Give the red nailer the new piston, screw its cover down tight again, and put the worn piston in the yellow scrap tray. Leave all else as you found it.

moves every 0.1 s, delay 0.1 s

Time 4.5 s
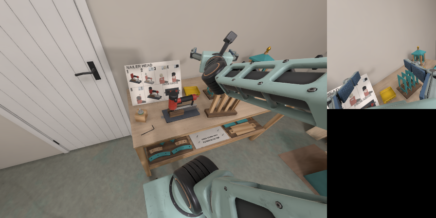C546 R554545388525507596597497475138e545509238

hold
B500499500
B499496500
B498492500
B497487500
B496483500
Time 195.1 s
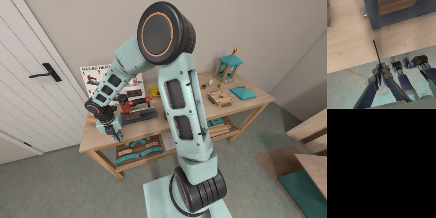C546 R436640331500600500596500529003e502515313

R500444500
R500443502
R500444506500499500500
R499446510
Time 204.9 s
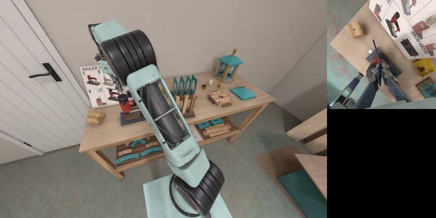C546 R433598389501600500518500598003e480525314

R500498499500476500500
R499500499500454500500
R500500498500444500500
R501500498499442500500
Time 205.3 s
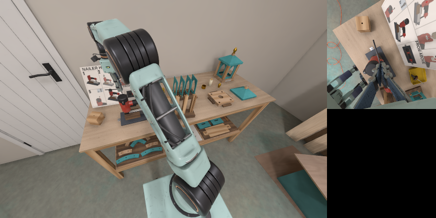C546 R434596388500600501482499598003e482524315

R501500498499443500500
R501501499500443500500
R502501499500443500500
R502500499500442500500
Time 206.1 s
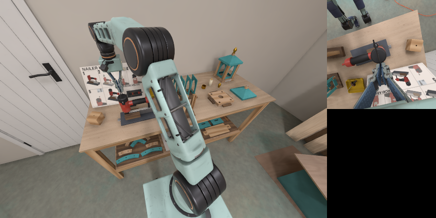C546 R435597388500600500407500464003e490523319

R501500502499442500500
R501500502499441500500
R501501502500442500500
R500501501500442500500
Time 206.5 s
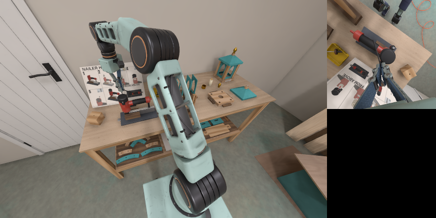C546 R435596388500600500469500405003e493524323

R500500502500443500500
R499500502500442500500
R498500501500443500500
R498501501500442500500
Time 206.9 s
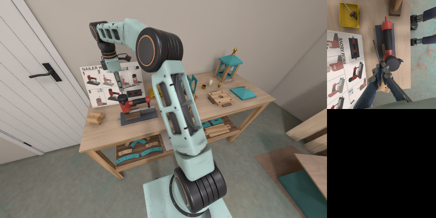C546 R435597389500600500554500416003e496526326

R499500501500442500500
R499500501500443500500
R498500500500443500500
R498500500500447500500
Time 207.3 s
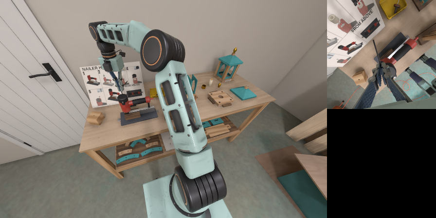C546 R435597389500600500597500478003e498528329

R498500500500467500500
hold
hold
R500500500500500500500
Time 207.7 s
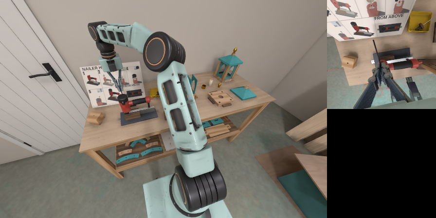C546 R434597390500600500592500539003e499529331

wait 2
R500502500
R500503501
R500502500
R499501499
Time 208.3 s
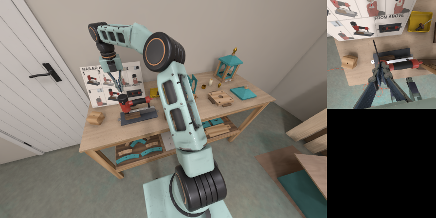C546 R434597390500600500592500539003e499530332

R500501498
R501501498
R502501499
R502501500
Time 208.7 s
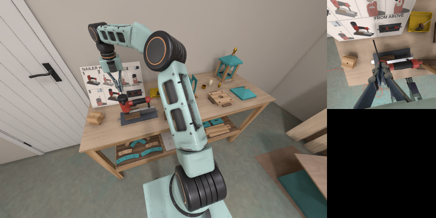C546 R434597389500600501592500539003e500529331

R501501501
R501501502
R500502501
R500503500
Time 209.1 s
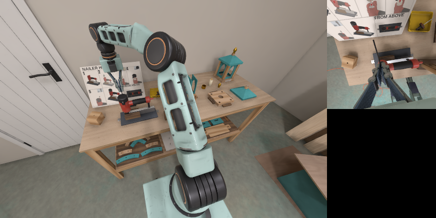C546 R434597390500600500592500539003e500529332

hold
R500501500
hold
hold
R501501500500524500500
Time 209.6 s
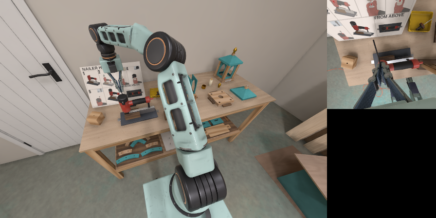C546 R434598390500600500592500539003e499529332

R502501500500549500500
R502501500500557500500
R502501500500557499500
R502501499500557499500e496496494
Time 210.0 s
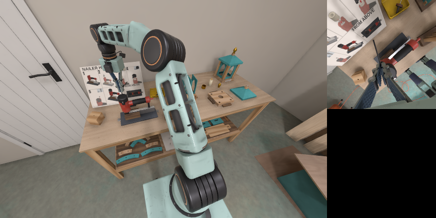C546 R435598390499600500598501481003e498527329

R502501499500557500500
R502501499500558500500
R501501498500558499500
R501501498500557499500
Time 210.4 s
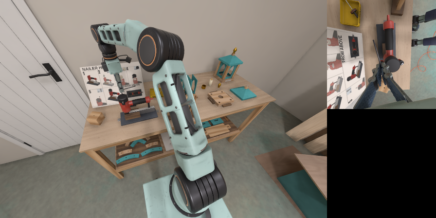C546 R435598389499600500548500412003e496525326

R501501498500558500500
R500501498500557500500
R500501498500558499500
R499501499499558499500
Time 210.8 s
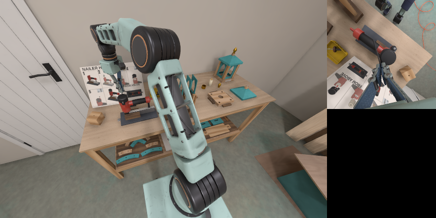C546 R435598388500600501453500412003e493523322

R499501499499558500500
R499501499500557500500
R499501499501558500500
R499501500500559500500
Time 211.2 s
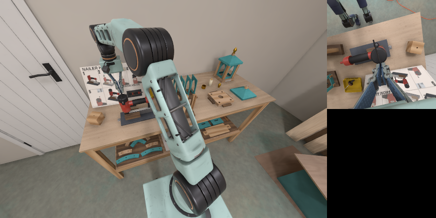C546 R434598388500600500402500480003e490523319

R499501500500559500500
R499501501500557499500
R499501501500558499500
R499501502500559500500
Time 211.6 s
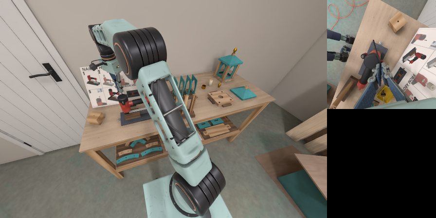C546 R434598388500600500422500563003e486523317

R500501502500559500500
R500501502500558500500
R500501502500553500500
R500499501500532499500
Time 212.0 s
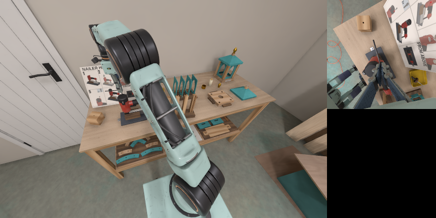C546 R433598388500600500490500599003e482524315

R500497501500511499500
R501495500
R501494500501496500500
R500497499501475500500
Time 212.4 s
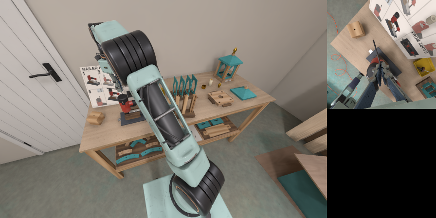C546 R434597389501600500518500598003e480525315

R499500498500453500500
R500500498499445500500
R501500498499443500500
R501500498500442500500
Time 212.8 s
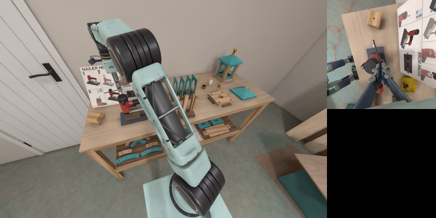C546 R434597388500600500452500588003e483524315

R502500499500441500500
R502500499500442500500
R502501500500443500500
R502500500500443500500
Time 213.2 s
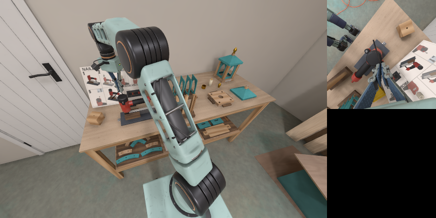C546 R434597387500600500401500517003e487523317

R501500500499443500500
R502500500500442499500
R502501501500443499500
R501500501500442500500
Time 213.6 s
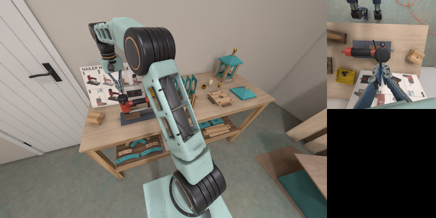C546 R435597388500600500417500444003e491523319

R501500502499442500500
R500500502500443500500
R500501502500441500500e509504510
R500501502500442500500
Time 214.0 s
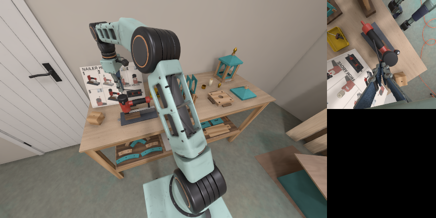C546 R435597388500600500490500400003e494524323

R499500503500443500500
R498500502500443500500
R499500501500442500500
R499500501500442500500
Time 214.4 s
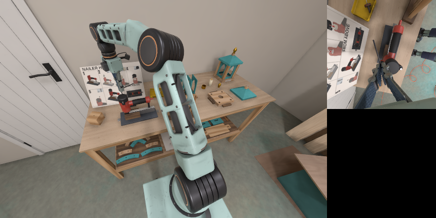C546 R435597389500600500571500429003e497526327

R498500500500443500500
R497501500500443500500
R498500500500447500500
R499501500500467500500
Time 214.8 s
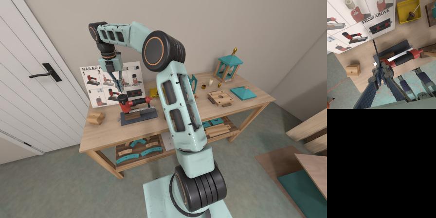C546 R434597390500600500598500520003e499528330

R500503500500488500500
R500504499
R500503500
R500502500
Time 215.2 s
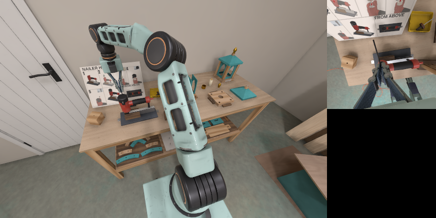C546 R434598389500600500592500539003e500529331

hold
hold
R501501500500525500500
R502501500500549500500
R502501500500558500500
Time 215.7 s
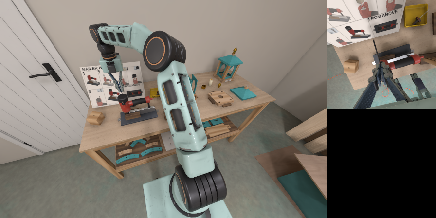C546 R434598389500600500597500525003e499529331

R502501500500558499500
R502501499500557499500
R502501499500558499500
R502501499500558500500
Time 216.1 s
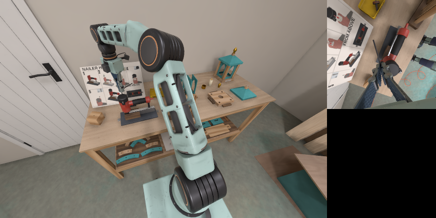C546 R435598389500600500574500433003e497526327

R501501498500558500500
R501501498500558499500
R501501498500557499500
R500501498500558500500
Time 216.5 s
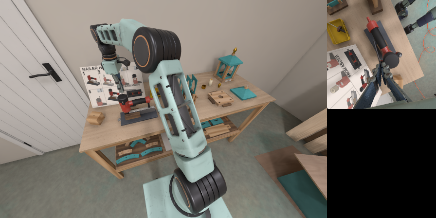C546 R435598388500600500495500400003e494524323

R500501498500557500500
R499501499499558500500e494500496
R499501499499558500500
R499501499500559500500
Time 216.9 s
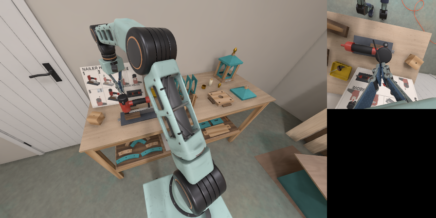C546 R435598388500600500419500441003e491523320

R499501499500557499500
R499501500500557499500
R499501500500558500500
R499501501500557500500
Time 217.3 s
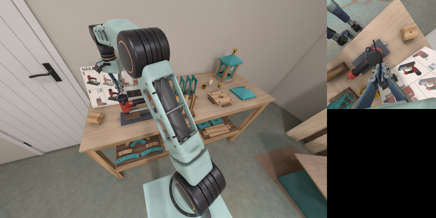C546 R434598388500600500403500525003e487523318

R499501501500557500500
R499501502500557499500
R499501502500559500500
R500501502500558500500
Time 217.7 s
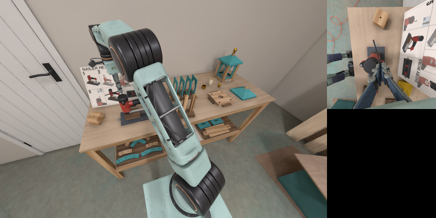C546 R433599388500600500457500590003e484524316

R500500502500553500500
R500498501500534499500
R500496501501512499500
R501495500
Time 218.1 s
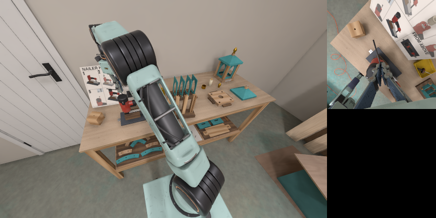C546 R433598389500600500518500598003e480525314

R501495500500496500500
R499498499500475500500
R499500498500453500500
R501500498500444500500
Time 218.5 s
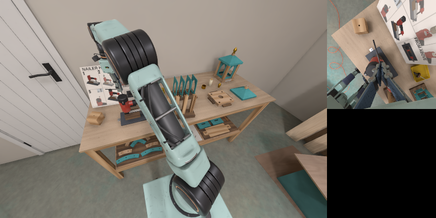C546 R433597388500600500502500600003e481525314

R501500498499442500500
R501500498499442500500
R502500499500442500500
R502500499500443500500
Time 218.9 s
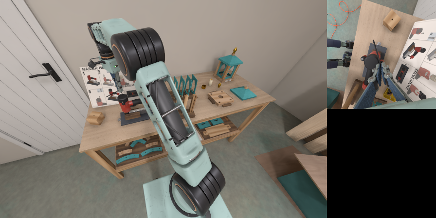C546 R434597388500600500425500566003e485524316

R502500499500442500500
R502500500500443500500
R502500501500443500500
R501501501500442499500
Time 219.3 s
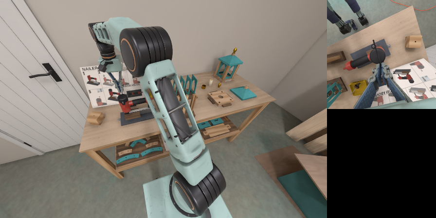C546 R435597387500600500403500474003e489523318

R501501501500442499500
R501500501499442500500
R501500502499442500500
R501501502500443500500
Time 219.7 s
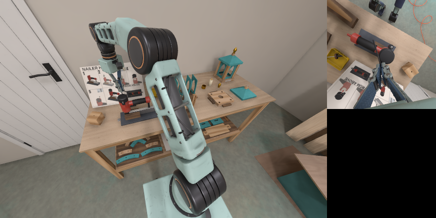C546 R435597388500600500450500414003e492523321

R500500502500443500500
R500500502500442500500
R499501502500443500500
R499500501500442500500e508505510
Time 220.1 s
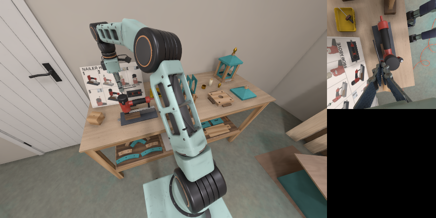C546 R435597389500600500544500410003e495525324

R499500501500443500500
R498500501500442500500
R498500501500442500500
R498501500500442500500
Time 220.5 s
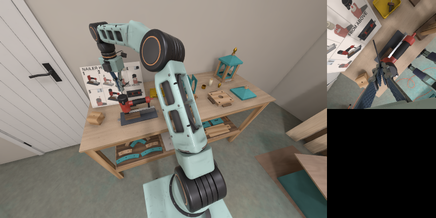C546 R435597389500600500597500477003e498527328

R498501500500447500500
R498501499500467500500
R500503500500488500500
R500503500
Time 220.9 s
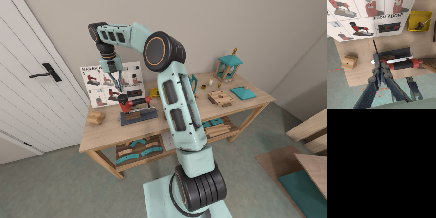C546 R434598389500600500592500538003e499529331

R500503500500500500500
R500503500
hold
hold
R501501500500524500500
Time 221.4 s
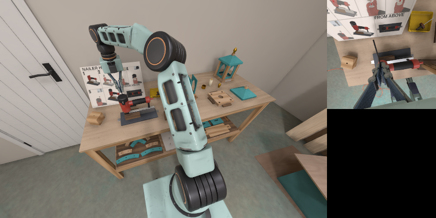C546 R434598389500600500592500539003e500529331

R502501500500549500500
R502501500500558500500
R502501500500558499500
R502501499500558499500
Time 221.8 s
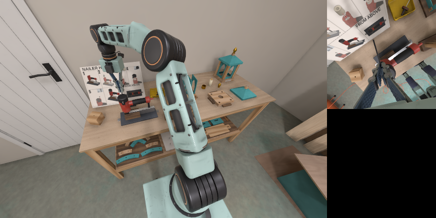C546 R435599390499600500598501482003e498527329

R502501499500558500500
R502501499500558500500
R501501498500558500500
R501501498500558499500
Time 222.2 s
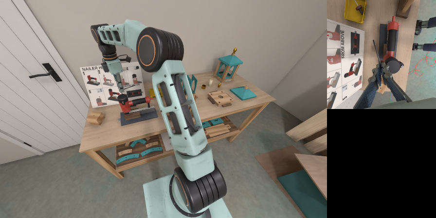C546 R435599389499600500548500412003e496525325

R501501498500557499500
R500501498499559500500
R500501498500559500500
R500501499500557500500
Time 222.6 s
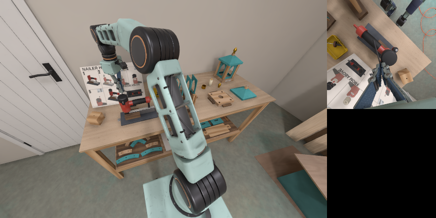C546 R435599388500600501473501404003e493523321

R499501499500557499500
R499501499499558500500
R499501500500557500500
R499501500500557500500
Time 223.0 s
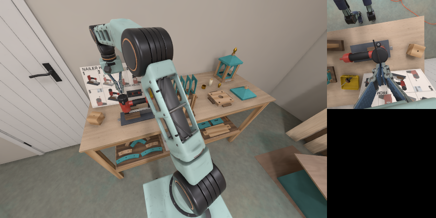C546 R435599388500600500404500471003e489523319

R499501500500557500500
R499501501500557500500
R499501501500559499500
R499501502500558499500
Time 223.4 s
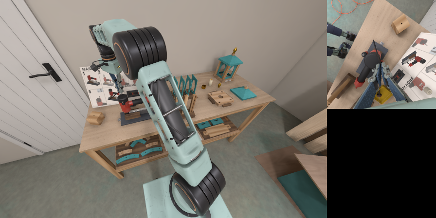C546 R434599388499600500416499554003e485523316

R500501502500558500500
R500501502500558500500
R500500502500553500500e495502498
R500498501501533499500
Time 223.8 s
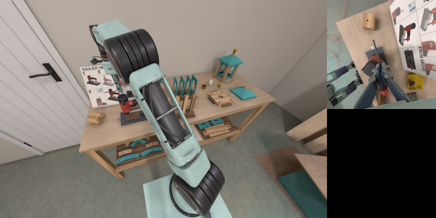C546 R433599388500600500478500598003e481525315

R500496501501512500500
R501495500500502500500
R501495500500496500500
R499498499500476500500
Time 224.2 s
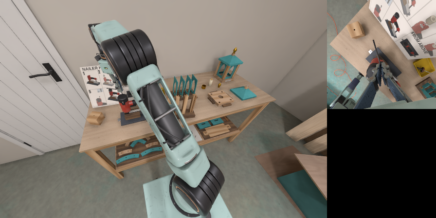C546 R434597389500600500519500598003e481525314

R499499498500454500500
R501500498500443500500
R501501498500443500500
R501501498500442500500
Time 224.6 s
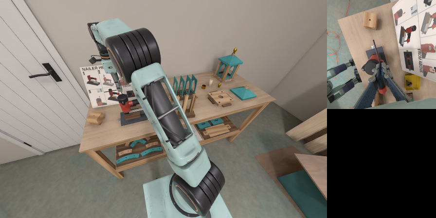C546 R433597388500600500472500596003e483524315

R501500499500442499500
R502499499500442499500
R502500500499442500500
R502500500499442500500
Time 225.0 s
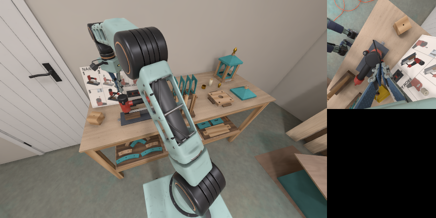C546 R434597387500600501404500529003e487523317

R502501500500443500500
R502500501500442500500
R502500501500442500500
R501501502500442500500
